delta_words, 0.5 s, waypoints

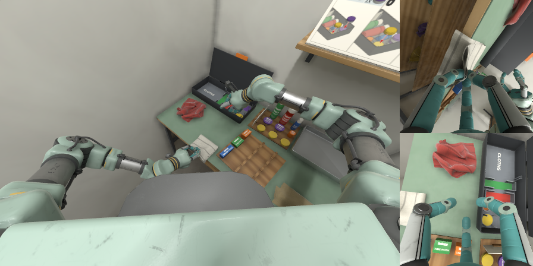R 142 527 523, -38 82 43, 87 15 47, 44, tips 0 -30 146, 26 15 147, -26 15 147. L -17 658 327, 61 48 63, -46 -44 78, 0, tips 0 5 148, 8 -7 149, -6 -3 148. Base. Head -3 56. Camera 1492, 0 83 55, 100 0 0

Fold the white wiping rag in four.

R right 0 open 1t500500500i500500500m500500500 L left 3 down 4 near 2 tipaway 1 tipright 1 open 47t500469477i462524465m536520466 B500500500
